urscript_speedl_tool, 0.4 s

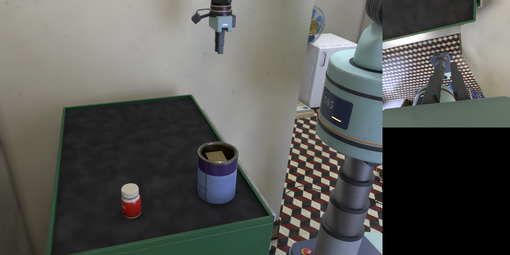R 91 342 1117, 0 100 0, -26 0 97, 16. Camera 535, 0 48 88, 100 0 0

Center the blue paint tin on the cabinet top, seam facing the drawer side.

speedl(in_tool([0.086, -0.284, 0.032, 0.00, 0.00, 0.00]), a=5)
rq_move(204)
